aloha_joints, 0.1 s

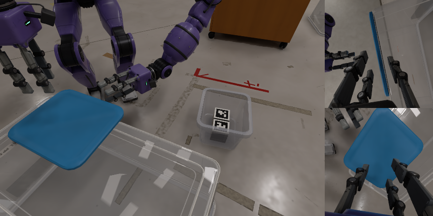R joints 83 69 -41 133 -108 100 6, 506 -140 515, 0 0 -100, 95 -32 0, 49. L joints 53 60 -72 98 -146 -42 85, 429 7 360, 35 -94 1, 0 -1 -100, 44. Torso joints 71. Camera 965 32 782, -67 22 -71, 33 94 -2
[0.929, 1.051, -1.256, 1.712, -2.550, -0.727, 1.476, 0.34, 1.441, 1.206, -0.708, 2.326, -1.880, 1.749, 0.102, 0.39, 0.071]

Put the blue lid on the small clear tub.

[0.948, 1.005, -1.242, 1.703, -2.548, -0.680, 1.476, 0.28, 1.438, 1.206, -0.709, 2.325, -1.882, 1.747, 0.101, 0.39, 0.072]
